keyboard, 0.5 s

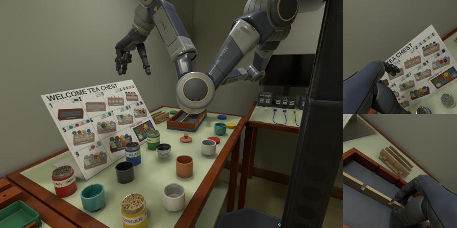R 97 323 1019, -9 100 2, -90 -9 43, 5, tips 15 35 124, 24 55 126, 7 56 125, -10 43 56, -22 42 51. L -130 45 652, 0 100 0, 87 0 -50, 96, tips 15 12 123, 23 -106 124, 6 -106 125, -10 -40 66, -21 -39 60. Base. Camera 368, -1 30 95, 100 3 0

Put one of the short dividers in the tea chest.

R> a5 r16 w1 z11 thumb 0 -5 0 index 0 7 0 middle 0 5 0 ring 0 -3 7 little 1 -2 6
